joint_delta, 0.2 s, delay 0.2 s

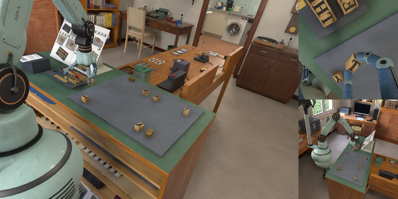R joints 70 25 113 9 36 73, 141 -444 941, -1 -8 -100, -86 -51 4, 94, tips 0 -111 126, 22 14 148, -23 13 147. Torso joints 276. Base. Camera -586 164 1412, 43 -74 -51, -81 -57 14

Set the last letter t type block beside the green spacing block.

R369542394455530868485t500500500i492499498m508500498
